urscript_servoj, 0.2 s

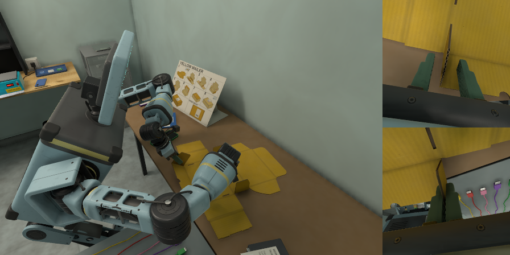R joints 135 35 -101 86 120 -108 44, 488 -216 61, -52 -7 -85, 15 -99 -1, 2. L joints 141 10 -97 122 74 -94 121, 439 3 63, 48 7 -87, 16 -99 0, 35. Torso joints 246. Base. Camera 386 -755 783, 12 80 -59, 98 -17 -3
servoj([2.3634, 0.6073, -1.7552, 1.5026, 2.0883, -1.8900, 0.7659]) # right
rq_move(250) # right
servoj([2.4526, 0.1794, -1.6935, 2.1346, 1.2885, -1.6364, 2.1106]) # left
rq_move(173) # left
set_torso([0.246])
set_base([0.000, 0.000, 0.0000])

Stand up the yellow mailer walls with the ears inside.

servoj([2.3687, 0.5654, -1.7959, 1.4285, 2.1338, -1.9265, 0.7330]) # right
rq_move(255) # right
servoj([2.4534, 0.1798, -1.6916, 2.1351, 1.2903, -1.6363, 2.1100]) # left
set_base([0.000, 0.000, 0.0001])
